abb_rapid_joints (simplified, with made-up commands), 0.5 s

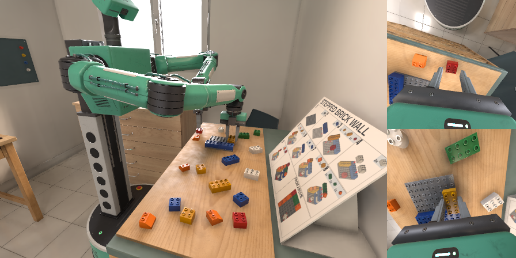R joints 84 14 -94 81 -96 84 -21, 627 1 47, 0 0 -100, 100 -4 0, 31. L joints 97 35 -110 124 85 -74 96, 441 107 60, 1 0 -100, -12 99 0, 44. Torso joints 634. Base. Camera 690 -795 406, -28 89 -37, 96 30 -1
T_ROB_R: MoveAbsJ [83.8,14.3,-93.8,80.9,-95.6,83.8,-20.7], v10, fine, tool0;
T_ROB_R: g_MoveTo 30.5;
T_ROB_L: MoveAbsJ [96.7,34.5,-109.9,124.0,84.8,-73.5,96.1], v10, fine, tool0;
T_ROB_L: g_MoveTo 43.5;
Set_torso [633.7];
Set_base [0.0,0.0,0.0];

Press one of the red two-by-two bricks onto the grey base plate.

T_ROB_R: MoveAbsJ [83.0,14.2,-94.3,80.6,-96.2,83.0,-20.8], v20, fine, tool0;
T_ROB_R: g_MoveTo 0.1;
T_ROB_L: MoveAbsJ [96.4,34.6,-110.1,123.9,84.4,-73.3,96.0], v10, fine, tool0;
Set_base [-0.1,-0.1,0.0];
